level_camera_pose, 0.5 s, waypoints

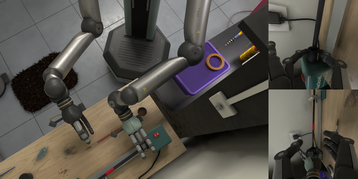R -189 879 37, 47 43 -77, -25 90 35, 59, tips 0 -39 145, 23 37 146, 0 38 146, -23 38 147. L 45 938 1, 47 41 -78, -21 91 35, 29, tips 0 25 145, 23 -100 131, 0 -21 146, -23 -100 131. Camera 1011, 1 97 26, 100 -1 0
R453720259547543423475590535059t500500500i500500500m500500500r500500500 L511734250547541422479591535029t500500500i500500500m500500500r500500500

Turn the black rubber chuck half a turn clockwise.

R453720259547543423475590535060 L511734250544553427473585545012t500470487i500512509m500540479r500512509
